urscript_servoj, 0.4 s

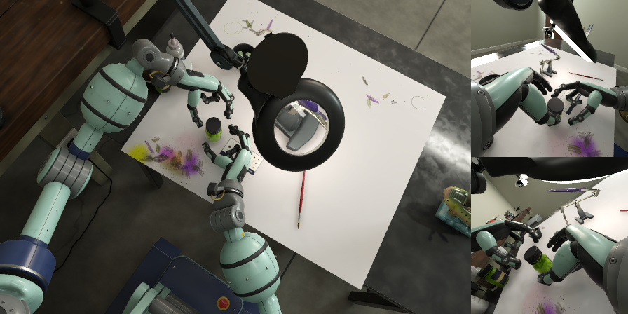R joints 37 4 -56 93 -11 -49 119, 600 165 43, 36 85 -38, 92 -39 0, 64, tips 15 7 125, 24 86 126, 6 85 125, -10 40 66. L joints 53 28 -20 68 82 -89 -6, 623 202 86, -36 -50 -79, -82 58 0, 57, tips 15 -12 124, 24 -84 125, 6 -84 125, -10 -40 66. Torso joints 264. Camera 311 -13 973, 28 12 -95, 55 -83 5
servoj([0.6385, 0.0681, -0.9757, 1.6275, -0.1876, -0.8560, 2.0852]) # right
rq_move(85) # right
set_thumb([0.015, 0.007, 0.125]) # right
set_index([0.024, 0.086, 0.126]) # right
set_middle([0.006, 0.085, 0.125]) # right
set_ring([-0.010, 0.040, 0.066]) # right
servoj([0.9229, 0.4967, -0.3435, 1.1925, 1.4355, -1.5616, -0.1069]) # left
rq_move(104) # left
set_thumb([0.015, -0.012, 0.124]) # left
set_index([0.024, -0.084, 0.125]) # left
set_middle([0.006, -0.084, 0.125]) # left
set_ring([-0.010, -0.040, 0.066]) # left
set_torso([0.264])

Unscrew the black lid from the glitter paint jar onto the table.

servoj([0.6624, 0.0167, -1.0004, 1.5300, -0.2261, -0.8206, 2.1288]) # right
rq_move(101) # right
set_thumb([0.015, 0.009, 0.125]) # right
set_index([0.024, 0.084, 0.126]) # right
set_middle([0.007, 0.085, 0.125]) # right
servoj([0.8697, 0.4931, -0.3437, 1.2366, 1.4270, -1.5309, -0.1007]) # left
rq_move(106) # left
set_thumb([0.015, -0.011, 0.124]) # left
set_index([0.024, -0.082, 0.125]) # left
set_middle([0.006, -0.083, 0.125]) # left
